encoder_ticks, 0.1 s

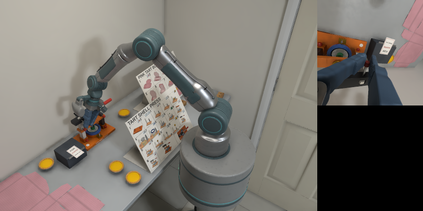R joints 6 42 95 33 34 -12, 678 8 170, 25 28 -93, 30 89 35, 12. Torso joints 310. Base. Camera -8 939 1119, 24 -76 -60, -96 -30 0
2116,2527,3129,2421,2433,1914,12,310,0,0,2048

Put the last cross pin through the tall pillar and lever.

2119,2544,3094,2408,2449,1927,0,310,0,0,2048
